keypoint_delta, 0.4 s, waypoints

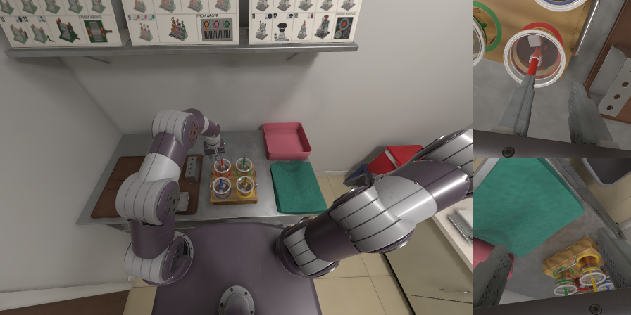R 456 620 264, -32 93 17, -49 -1 -87, 94. L -110 679 493, -1 100 8, -99 0 -14, 38. Base. Camera 927, 0 81 59, 100 0 0

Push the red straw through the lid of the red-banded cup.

R500500500 L428489455502500494502501488
